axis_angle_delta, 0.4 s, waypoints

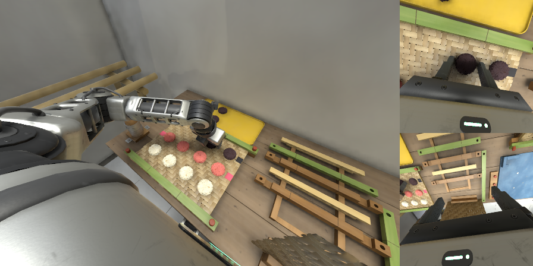R 383 -265 1097, 0 0 -100, 0 -100 0, 110. L 410 170 801, 37 -4 -93, -10 -99 0, 56. Base. Head 31 49. Camera 107 41 1223, 57 34 -75, 52 -85 0

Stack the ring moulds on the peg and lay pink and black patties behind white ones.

left position: 4.6 1.9 2.8; rotation: 0.08 1.00 0.00 5.9
base: 0.0 0.0 0.0
head: -0.1 -0.1
